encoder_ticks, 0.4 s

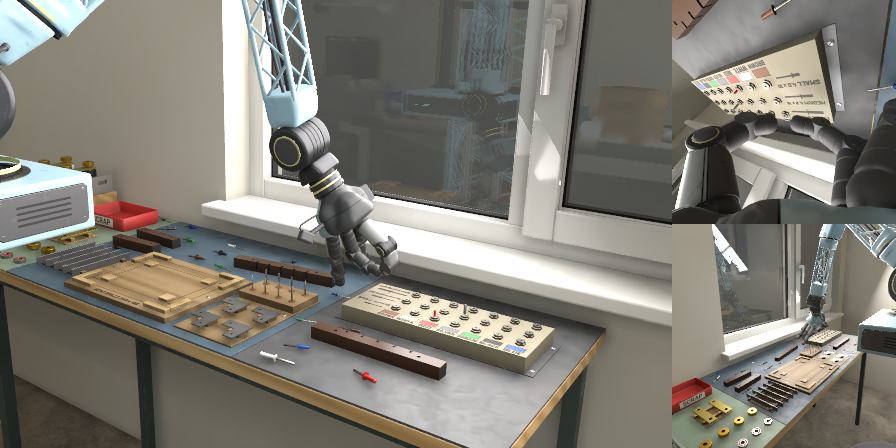R joints 28 42 3 124 -119 28 25, 593 -368 80, 23 -52 -82, 48 79 -38, 15, tips 0 -20 158, 30 125 157, 0 18 160, -30 125 157. Torso joints 513. Camera -450 -945 509, 80 53 -27, 55 -83 2
2369,2527,2086,3457,698,2362,2331,15,0,-20,158,30,125,157,0,18,160,-30,125,157,513

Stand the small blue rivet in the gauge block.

2370,2554,2094,3444,684,2375,2350,15,0,-20,158,30,125,157,0,18,160,-30,125,157,513
